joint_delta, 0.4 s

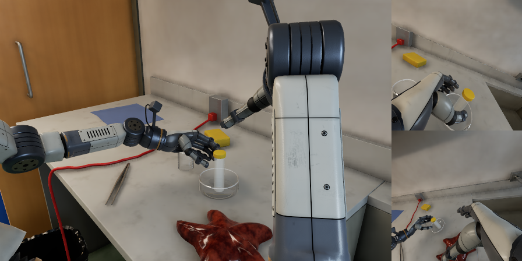R joints 47 30 -15 115 56 -89 70, 493 -78 317, 8 75 -66, 98 -17 -8, 96, tips 15 -12 123, 21 106 124, 4 106 125, -13 107 122, -28 104 102. L joints 37 31 -27 58 95 -31 10, 633 184 99, 30 -83 -47, -94 -33 -3, 57, tips 15 -11 124, 21 -83 126, 4 -83 126, -13 -83 122, -28 -86 110. Torso joints 660. Camera 123 -370 486, 59 71 -38, 77 -64 -1

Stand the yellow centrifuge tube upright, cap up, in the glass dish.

R499500500500500501499500 L495624512592533445573506t500503500i500497500m500498500r500498500l500497500
